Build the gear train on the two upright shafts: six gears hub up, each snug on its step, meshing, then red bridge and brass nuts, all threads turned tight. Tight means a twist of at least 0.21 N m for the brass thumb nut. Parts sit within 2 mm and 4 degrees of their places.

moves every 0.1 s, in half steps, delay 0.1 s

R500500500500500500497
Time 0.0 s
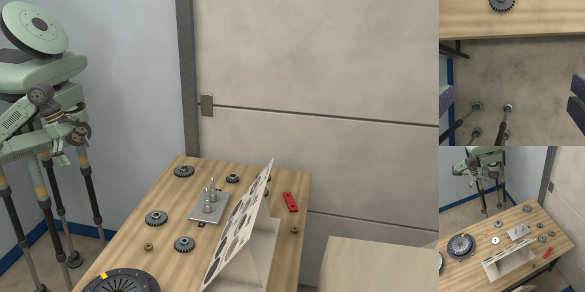C528 R372664539534594492468504405120e282665540

R510506507500498500500e497492503
R525514522500496500492e495472510
R544522537500496500500e490448517
R560532549500494500492e504442507
R568536555500492500500e529450485
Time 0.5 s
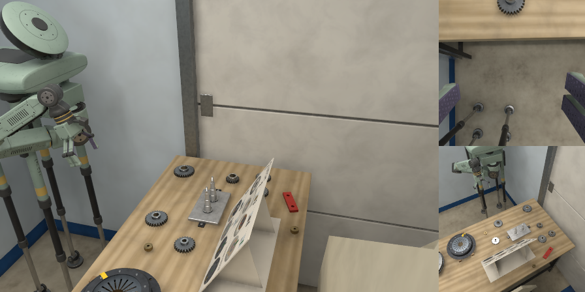C528 R379668545534594493471503404111e281659542

R573538560500490500492
R576540561500490500500
R576540561500490500492
R576538563500490500500
R574538562499490498492
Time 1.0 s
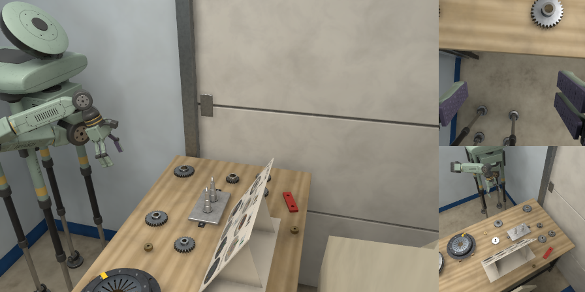C528 R399678561533594495479502402096e295646534

R573538560499490498500
R575538560499490498492e614472463
R576538561500490500500e633496456
R576538561500492500492e642514459
R576538563499492498500e642514474
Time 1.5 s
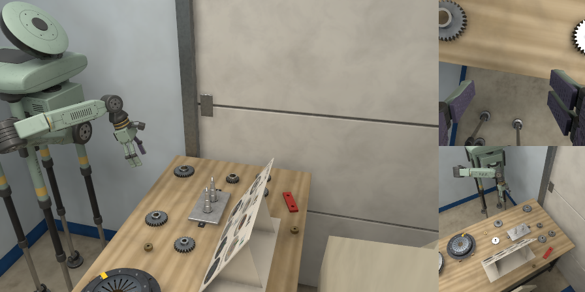C528 R417688576533594497487502401085e324636524

R574538562499490498492e639522485
R573538560499490498500e631516500
R576540561500490500492e625504514
R576538563500492500500e617498525
R576538563499492498493
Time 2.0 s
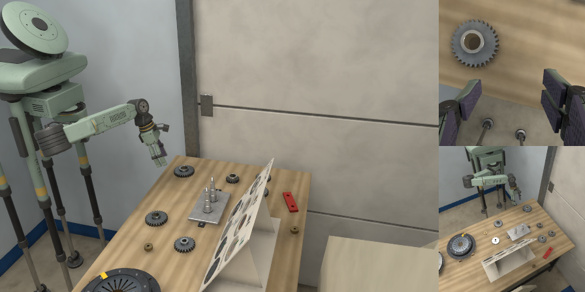C528 R439700595532595500497501400068e362639522

R573536560499490498500
R568534555499490498496
R557528546499494498500
R541520534500496500500
R522510519
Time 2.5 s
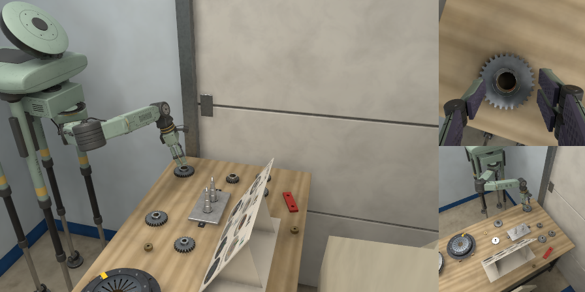C528 R456709609532595501504500400061e388640532

R510504507
hold
hold
R498504499500498500496
R496522499
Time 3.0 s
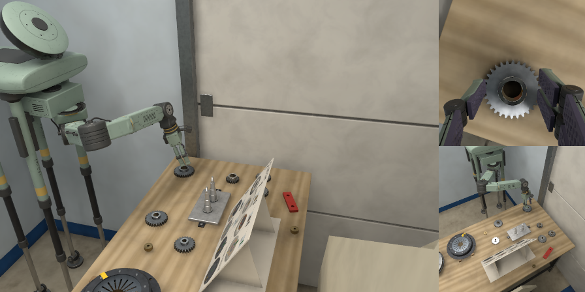C528 R459710611532595502505500400061e392641534

R491540498499500498489
R494544500
R496536499500500500469
R500520500
R500508500
